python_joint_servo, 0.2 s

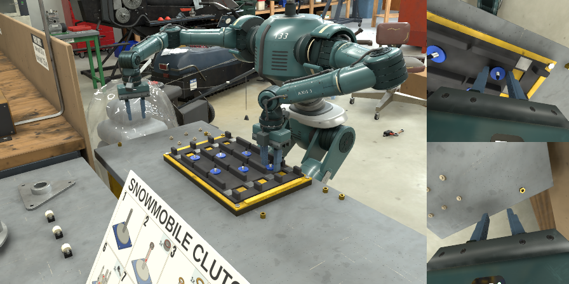R joints 94 43 -100 81 94 -83 -38, 538 -261 101, 0 0 -100, 97 -25 0, 39. L joints 105 66 -124 131 81 -71 72, 330 259 41, 0 0 -100, -12 99 0, 39. Torso joints 311. Base. Camera 1019 1070 585, -48 -78 -40, -84 54 -5
right.servo_j([1.646, 0.755, -1.743, 1.418, 1.643, -1.457, -0.665])
right.gripper.move(0.039)
left.servo_j([1.825, 1.150, -2.161, 2.280, 1.412, -1.233, 1.251])
left.gripper.move(0.039)
torso.move(0.311)
base.move(0.000, 0.000, 0.000)

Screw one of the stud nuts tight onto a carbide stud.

left.servo_j([1.847, 1.159, -2.145, 2.288, 1.439, -1.257, 1.243])
